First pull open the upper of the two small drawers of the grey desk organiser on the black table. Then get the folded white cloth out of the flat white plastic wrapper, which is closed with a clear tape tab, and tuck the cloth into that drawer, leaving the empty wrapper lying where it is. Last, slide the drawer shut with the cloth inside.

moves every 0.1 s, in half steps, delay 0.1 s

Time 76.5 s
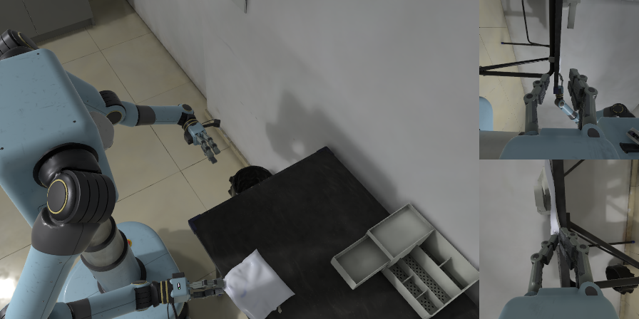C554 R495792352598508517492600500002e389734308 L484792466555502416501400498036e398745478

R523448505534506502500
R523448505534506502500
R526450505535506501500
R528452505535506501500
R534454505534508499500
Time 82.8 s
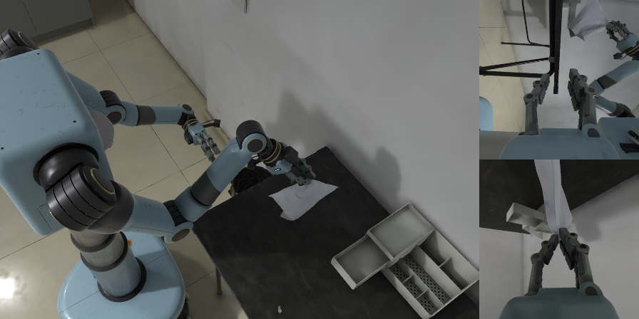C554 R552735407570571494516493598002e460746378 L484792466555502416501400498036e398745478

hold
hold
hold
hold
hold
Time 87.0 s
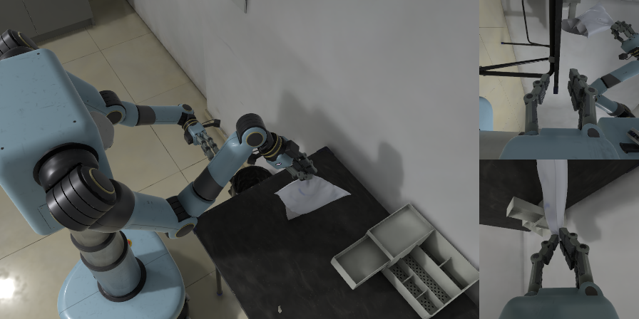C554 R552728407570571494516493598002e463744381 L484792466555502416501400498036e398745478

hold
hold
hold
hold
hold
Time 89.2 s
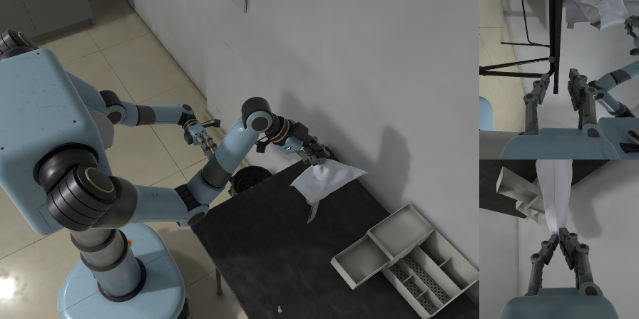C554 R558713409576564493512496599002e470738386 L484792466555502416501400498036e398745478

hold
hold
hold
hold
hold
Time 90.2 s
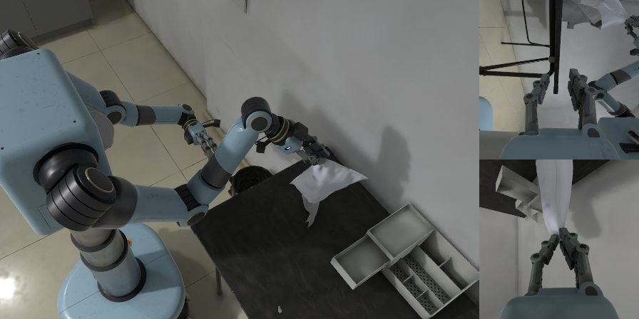C554 R558713409577564493512496599002e470738386 L484792466555502416501400498036e398745478

hold
hold
hold
hold
hold
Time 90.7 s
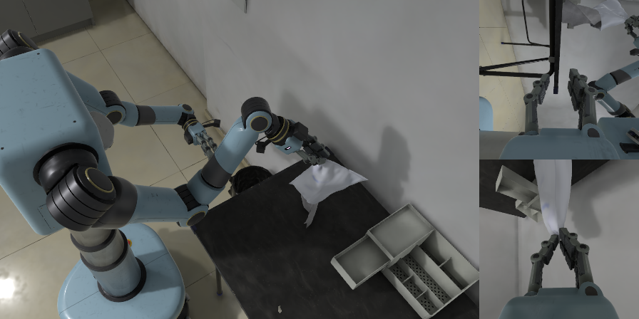C554 R558713409577564493512496599002e470738386 L484792466555502416501400498036e398745478

hold
hold
R500486500
R500422500
R499380501
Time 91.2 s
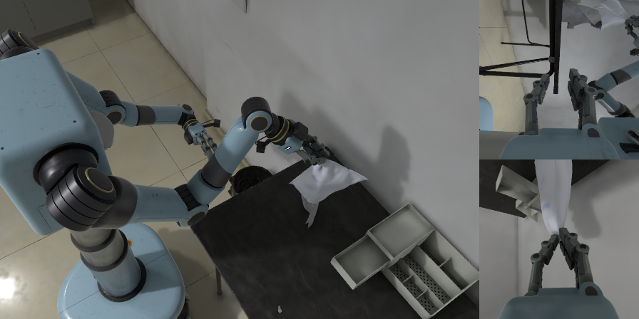C554 R558712409577564493512496599002e471737386 L484792466555502416501400498036e398745478

R499486501
R500604500
R503530497
R499404499
R496472502
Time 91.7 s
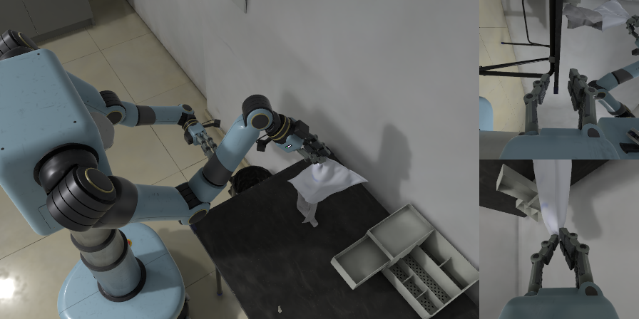C554 R559708409577563493512496599002e473735388 L484792466555502416501400498036e398745478

R499600499
R501534496
R499406499
R494468503
R497604500
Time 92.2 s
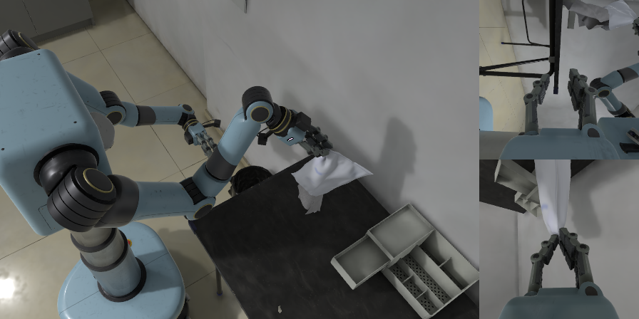C554 R558697409577563494512495599002e477731390 L484792466555502416501400498036e399745478

hold
R499516499
R496482502
hold
hold
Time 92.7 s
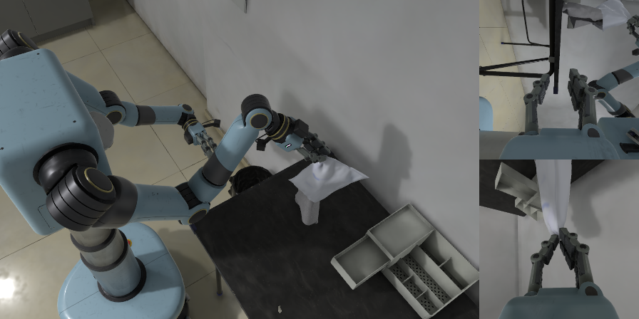C554 R558710409577564494512496599002e471737387 L484792466555502416501400498036e399745478

hold
hold
hold
hold
hold
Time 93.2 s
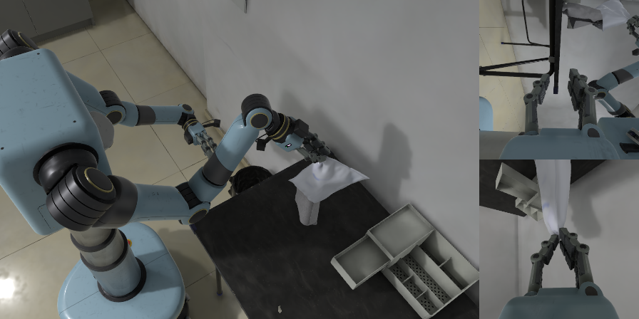C554 R558710409577564493512496599002e471737387 L484792466555502416501400498036e398745478

hold
hold
hold
hold
hold
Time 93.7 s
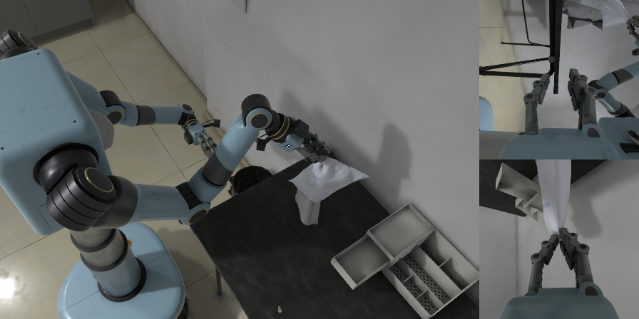C554 R558710409577564493512496599002e471737387 L484792466555502416501400498036e398745478

hold
hold
hold
hold
hold
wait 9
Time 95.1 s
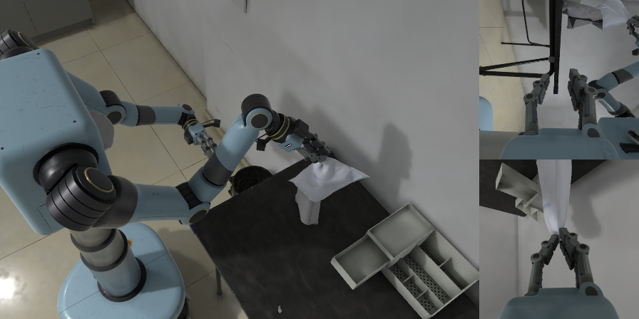C554 R558710409577564493512496599002e471737387 L484792466555502416501400498036e398745478

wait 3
R498500493499500499500
R491506463493500490500
R481512433485500481500
R477516417482500475500
R478518416481502474500
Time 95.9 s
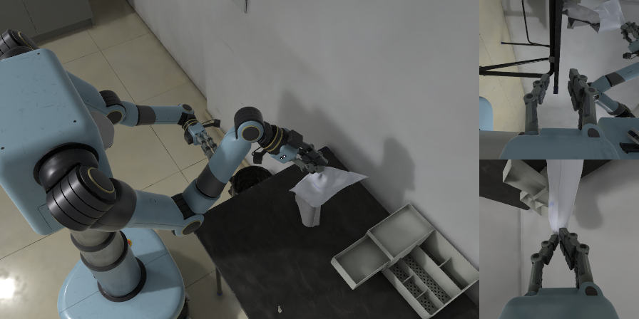C554 R556712399582556489511502599002e467742381 L484792466555502416501400498036e399745478

R477524423481502474500
R476530433481500476500
R472536451478494482500
R471542467474486486500
R468548478473482488500
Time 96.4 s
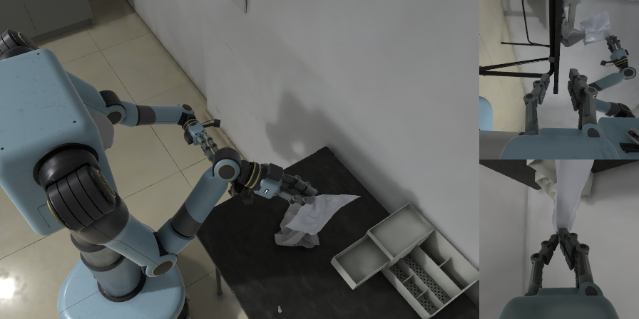C554 R549720382592535484510518598002e451754358 L484792466555502416501400498036e399745478

R467554485471480489500
R466556489471480489500
R463554492473482491500
R459550494473482491500
R455546495472480492500
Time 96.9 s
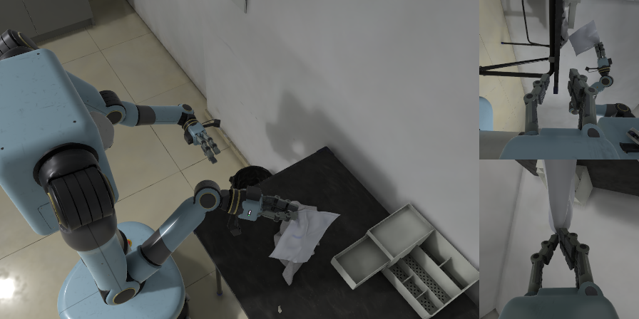C554 R539736379598521494496545589002e424756338 L484792466555502416501400498036e399745478

R450542497470480494500
R448538497472480495500
R446534498472480495500
R445534500470482494500
R443534501470482494500
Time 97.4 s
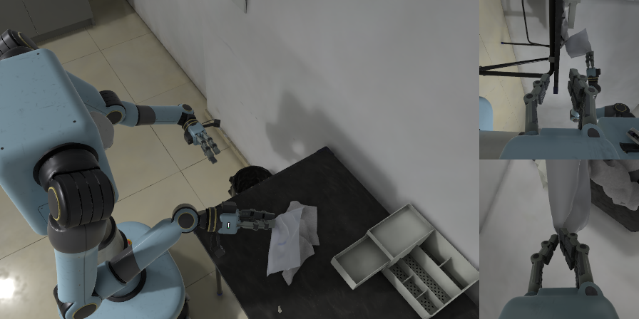C554 R525747378599516507484568572002e403750329 L484792466555502416501400498036e399745478

R443534501472480495500
R445536500472480495500
R448538500472480495500
R449542501474482495500
R449544501477486495500
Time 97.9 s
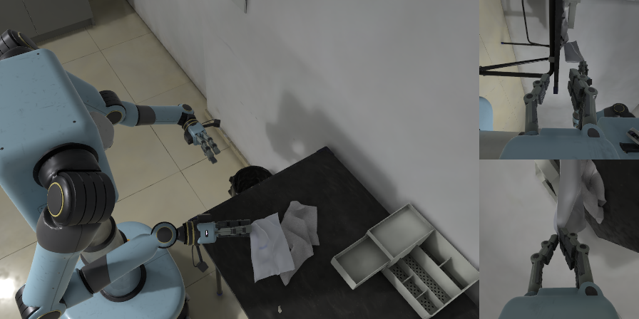C554 R511756378597514519478584550002e390743323 L484792466555502416501400498036e399745478

R449548501477488495500
R450548500477488495500
R452550501477488495500
R452552501477488498500
R452552501477488498500
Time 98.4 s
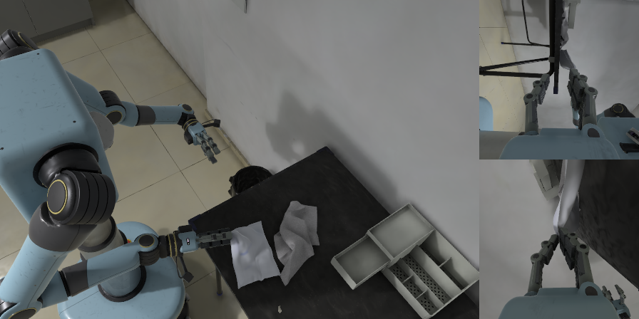C554 R498769379595514527478593529002e379736323 L484792466555502416501400498036e398745478

R455550501479488496500
R462546502482490496500
R468540502484492496500
R470538502486492498500
R475534501487492499500
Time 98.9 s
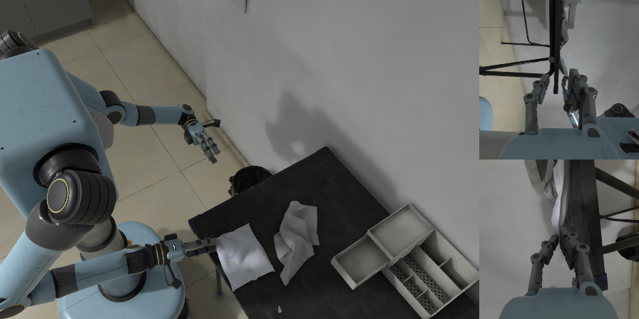C554 R486782379593517533480598509002e374732325 L484792466555502416501400498036e398745478

R486520500
hold
R500500500
R500500500
hold
hold
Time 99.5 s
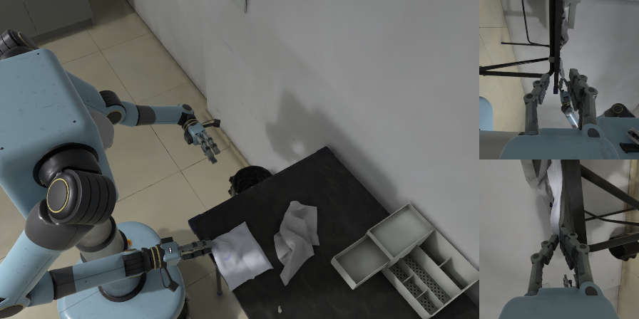C554 R484785379592518534479598505002e373732325 L484792466555502416501400498036e398745478

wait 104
R510496515500494494500
R519494532500488492500
R523494536500486492500
R521492533500486492527
R512492522498490493500
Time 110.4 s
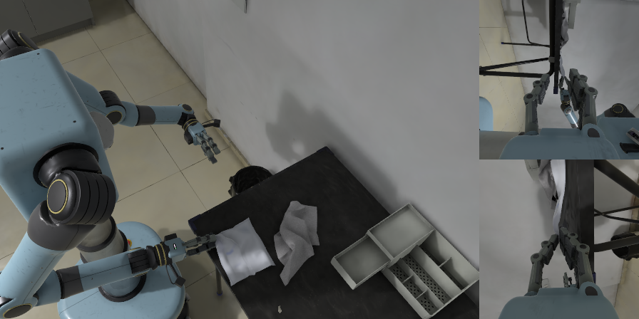C554 R488784385591513540484599504002e377735326 L484792466555502416501400498036e398745478

R506492511500494497500
R503492503
R497492500500496500500
R482494502499488499500
R465496505497478497500
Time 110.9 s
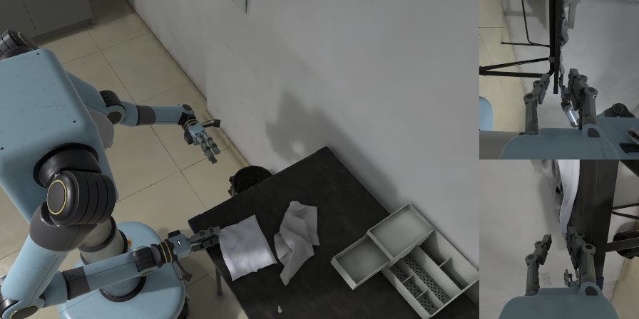C554 R490782388589510545487599503030e379737325 L484792466555502416501400498036e398745478

R455496507494472497500
R451494508494468497500
R455490507494466494500
R463488507493468493500
R479490505496480496500
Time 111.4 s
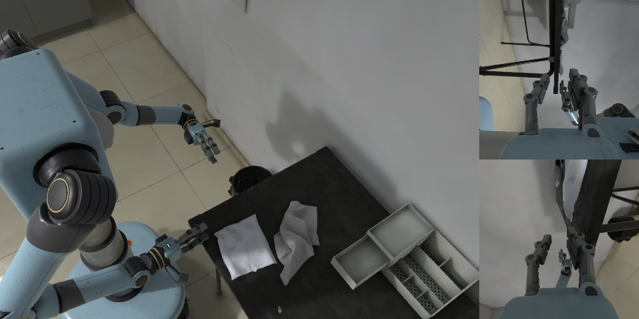C554 R478781390575511565490599495030e379731315 L484792466555502416501400498036e399745478

R490496502499492499500
hold
R500500500
hold
hold
R521488498491490492500
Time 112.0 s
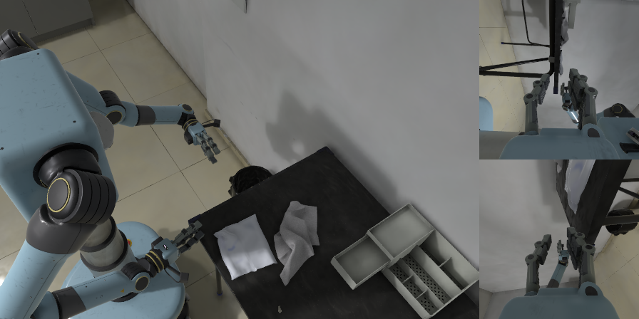C554 R475780390569511572493599492029e380730311 L484792466555502416501400498036e398745478

R542478493483480483500
R552474492480476481500
R549474492480476481500
R547474495478476479500
R549476495478478479500
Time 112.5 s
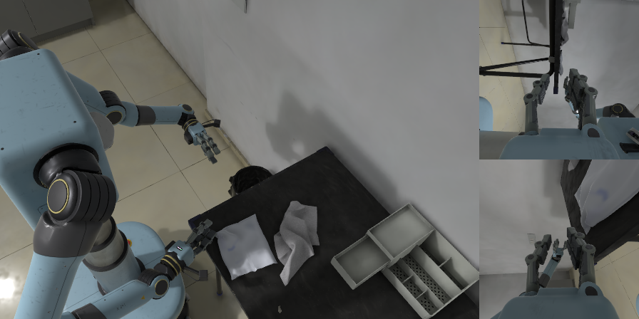C554 R485774389558513581508597479029e399730296 L484792466555502416501400498036e399745478

R552478495480478481500
R549480495480478481500
R548484496477480481500
R545488496476480482500
R544490498476480482500
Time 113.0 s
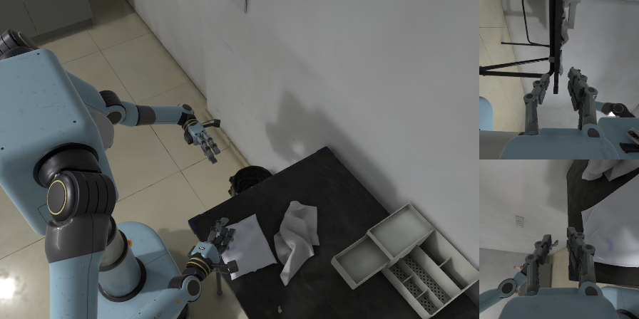C554 R498769387542521588532588464029e427722282 L484792466555502416501400498036e398745478

R544492498476482482500
R545492499474482481500
R545490499474480481500
R544492498476480482500
R544494498476482482500
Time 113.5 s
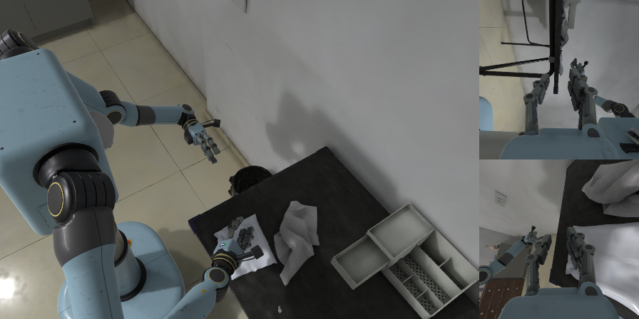C554 R511766387530536588553570453029e448713279 L484792466555502416501400498036e398745478

R544496498474482484500
R545498496473480482540
R548502496474480481540
R548504496474482481540
R545506496473482482540
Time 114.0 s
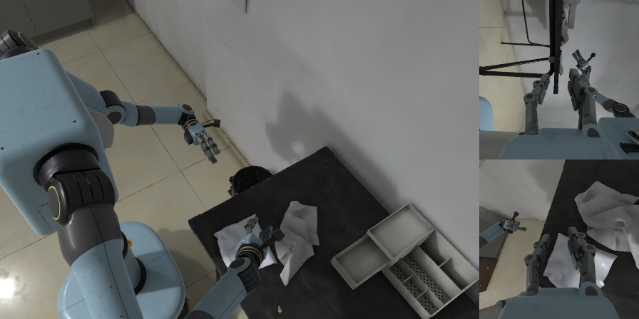C554 R523766386522552582572548450039e459712283 L484792466555502416501400498036e398745478

R547510495473482482540
R548512496474484481538
R547514497474484481500
R545514496473482482500
R547514495473482482500
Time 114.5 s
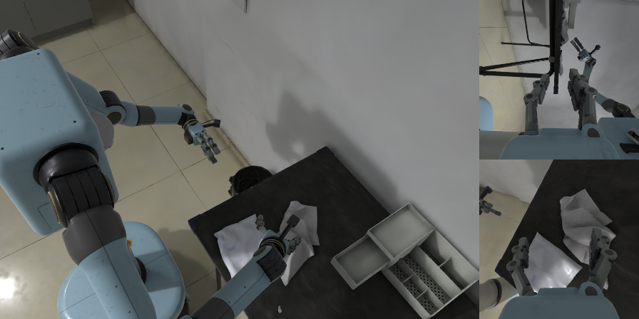C554 R536769385519568571586522455103e464723293 L484792466555502416501400498036e398745478

R548514496474482481500
R542512496476484482500
R524506498486490489500
hold
hold
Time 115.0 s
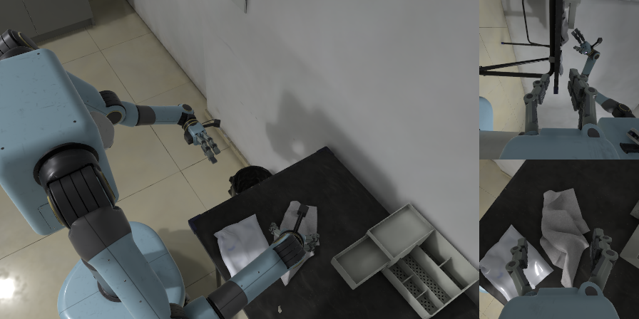C554 R547772384520579558594501466103e469731305 L484792466555502416501400498036e398745478

hold
hold
R509528514489498500500
R516556526480494500500
R516562529482494502500
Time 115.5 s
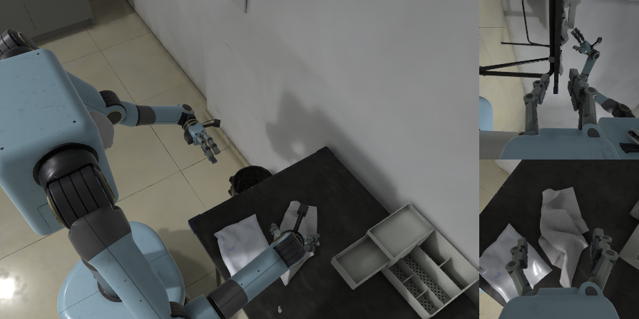C554 R547774384520580556594499467103e469734309 L484792466555502416501400498036e398745478

R510552521487496502460
R505542513493498502460
R502532507497500500460
R500518503499500499460
R499506499499502499490
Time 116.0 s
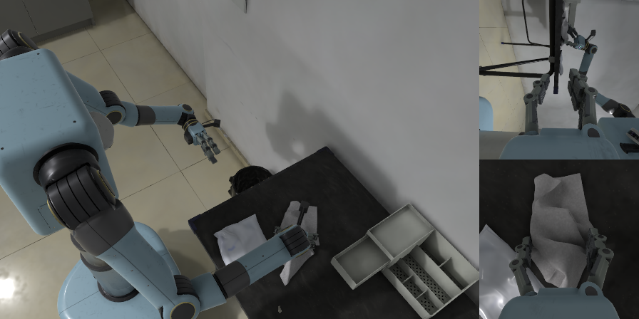C554 R550788390517586548596498471086e470742325 L484792466555502416501400498036e398745478

R497506497500502500490
R499506499501500501490
R499504499500500503490
R497506500500500503490
R497506500500500503490
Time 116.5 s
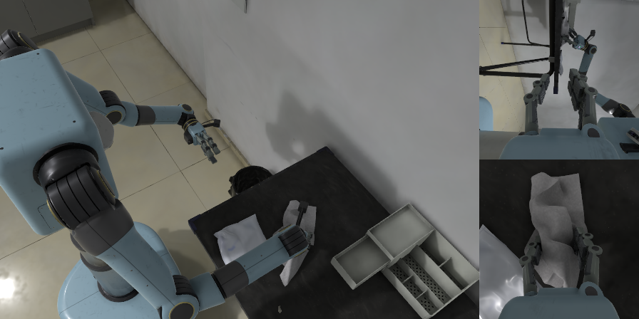C554 R550788390519586548595496470056e469742325 L484792466555502416501400498036e399745478

R499506499502500504490
R497506500502500504490
R497506500501500501490
R497506500501502501490
R499506499500502503490
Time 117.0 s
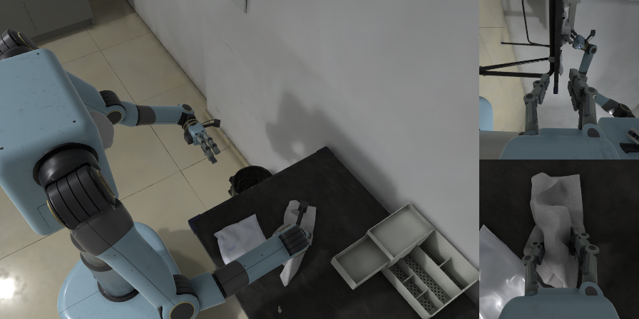C554 R550787390519586548596496471040e469742325 L484792466555502416501400498036e398745478

R499508499500500503490
R497506500500500503490
R497502500502500504490
R499492501503502503490
R501458499506506500490
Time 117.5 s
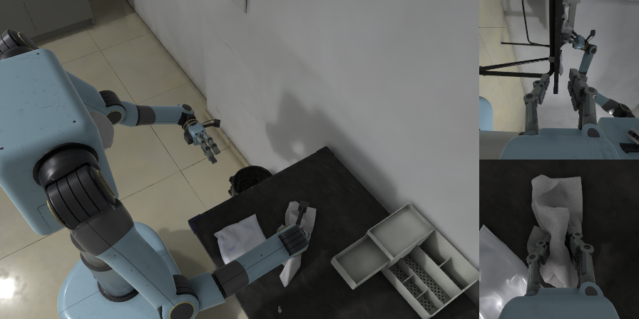C554 R550787390518586548595497470019e469742324 L484792466555502416501400498036e398745478

R504422498508510500491
R506406497511512500493
R508408497511512500500
R514408494510514498500
R524406490510518498500
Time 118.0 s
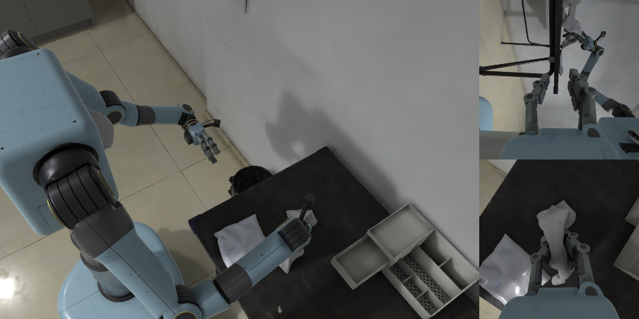C554 R551769389523582552592499462005e472736316 L484792466555502416501400498036e399745478

R535408486510520496500
R543410483510522496500
R546410481510524496500
R546410481510526493500
R546410481510524493500
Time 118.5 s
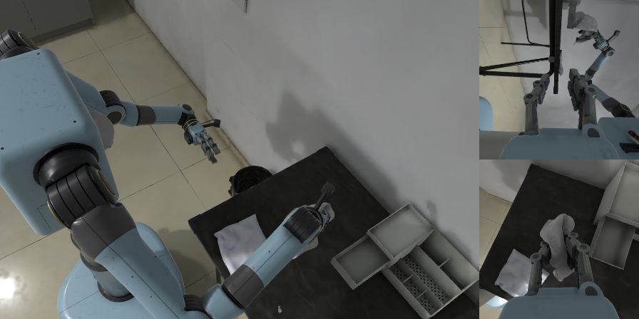C554 R561745385536577553583500444005e480724308 L484792466555502416501400498036e399745478

R543416481508522494500
R528448488504514496500
R508482497
R500498500
hold
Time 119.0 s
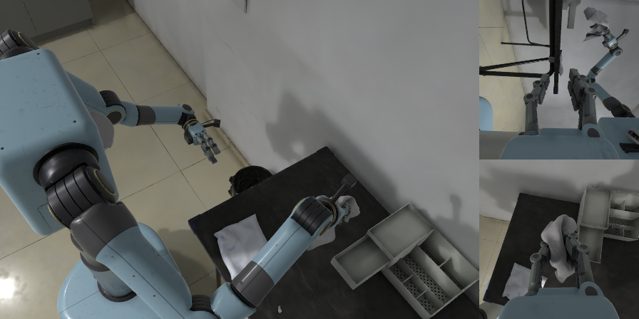C554 R570728381547572551573500432005e485717306 L484792466555502416501400498036e398745478

hold
hold
hold
hold
hold
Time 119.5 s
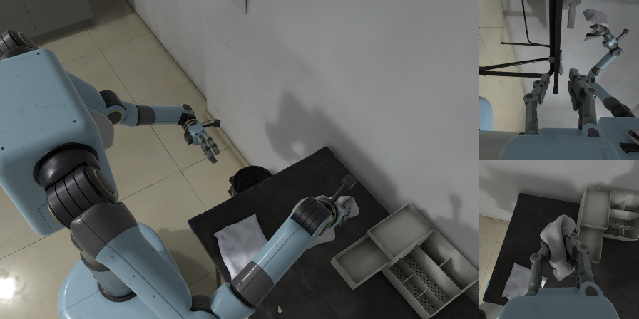C554 R569728381547572551573500432005e485717305 L484792466555502416501400498036e398745478

hold
hold
hold
hold
hold
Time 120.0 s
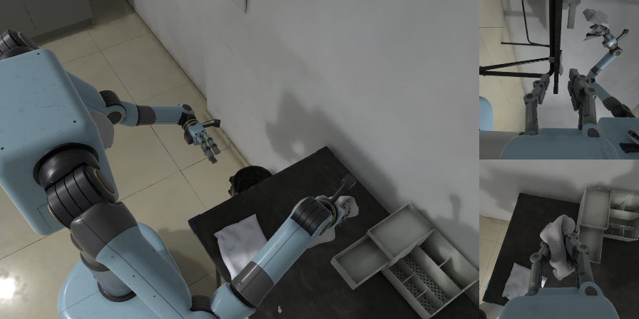C554 R569728381547572551573500432005e485717305 L484792466555502416501400498036e398745478

hold
hold
hold
hold
hold
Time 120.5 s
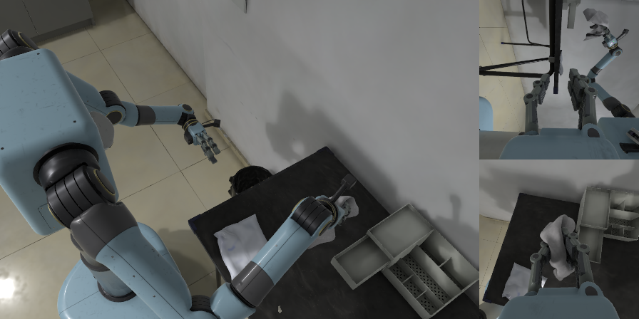C554 R569728381547572551573500432005e485717305 L484792466555502416501400498036e398745478

R526500484497508503500
R554500466496516504500
R566500460496518507500
R564498459494518506500
R564498459494518506500
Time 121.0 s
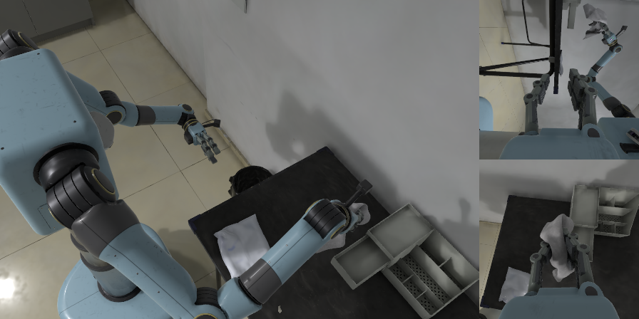C554 R579728376549575545567501426005e488717311 L484792466555502416501400498036e398745478

R563500460494518503500
R554508466494518503500
R542518474494514506500
R526528481494508506500
R514538491493504504500
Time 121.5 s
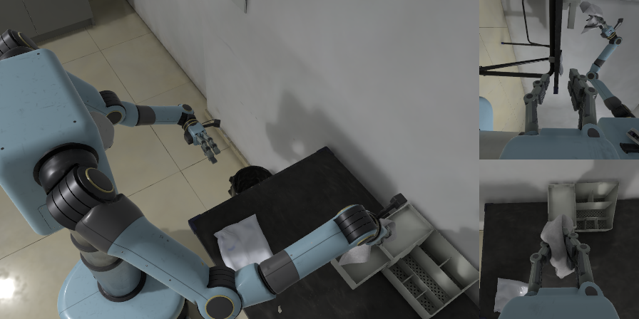C554 R594730366550579535556501417005e495716322 L484792466555502416501400498036e398745478

R506544494496502504500
R501546496496500504500
R496548493494500506500
R490548493494500506500
R486548492496500504500
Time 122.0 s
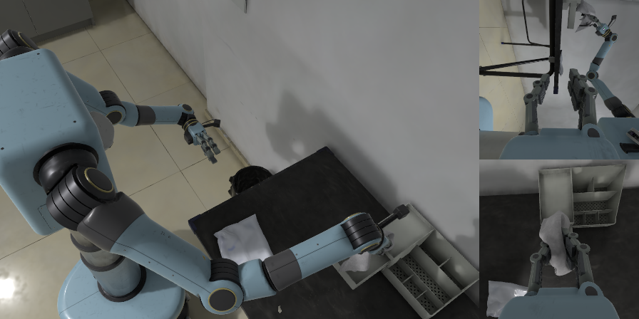C554 R596742364547583530555500416005e495718326 L484792466555502416501400498036e398745478

R483548489497502506500
R483550489497502506500
R484548490496500504500
R489546495496500504500
R494544497497500506500
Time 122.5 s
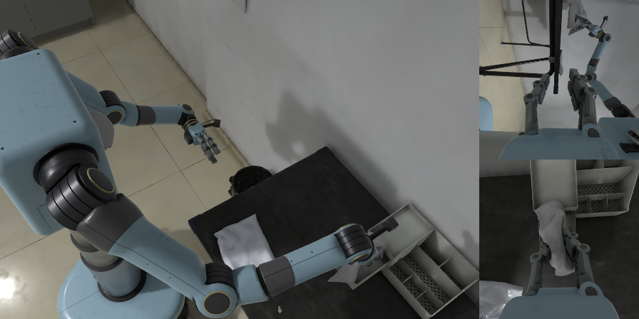C554 R592757362542586527554499416005e492723325 L484792466555502416501400498036e398745478

R496544499497500506500
R497542500496500504500
R500536503497500503500
R504530507497500503500
R509524508499500501500
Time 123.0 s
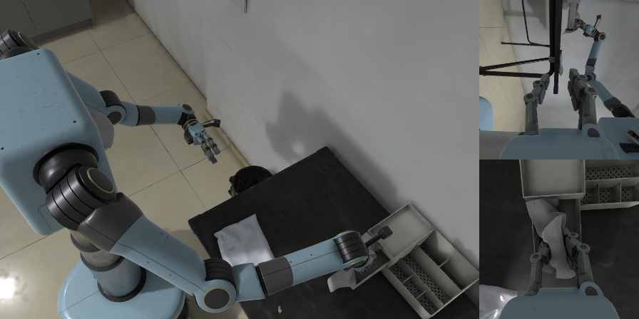C554 R591767362539589525554500416005e492725329 L484792466555502416501400498036e398745478

R510518510
R506510506
hold
hold
hold
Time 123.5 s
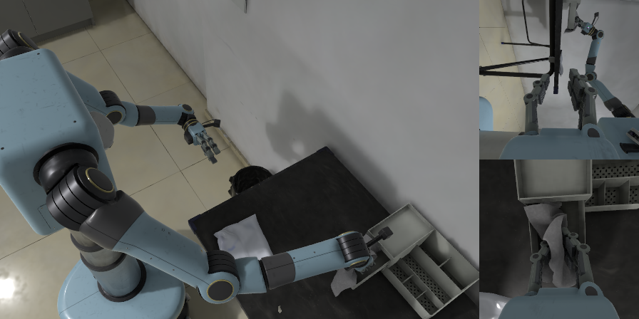C554 R593772364538589525554500416005e493724333 L484792466555502416501400498036e398745478

hold
R507472504505500491500
R516444510510500484500
R519430509512500481500
R519432509512500481500
